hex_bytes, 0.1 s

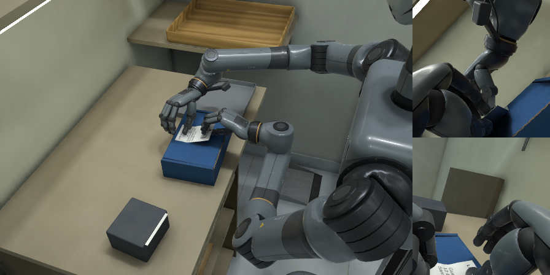R -118 777 865, -19 80 -57, -75 -49 -44, 30, tips 17 24 123, 26 70 125, 6 70 125, -15 71 121. L -19 778 863, -73 64 22, 57 76 -32, 5, tips 17 -38 123, 25 -60 124, 6 -60 124, -14 -58 120. Base. Camera 880, -3 68 73, 100 4 0

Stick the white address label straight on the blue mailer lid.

800800800800800800A4F800800800800800800800800800800800800800800800800800800C7F7FF8108018008008008008008008097FE80C800800800
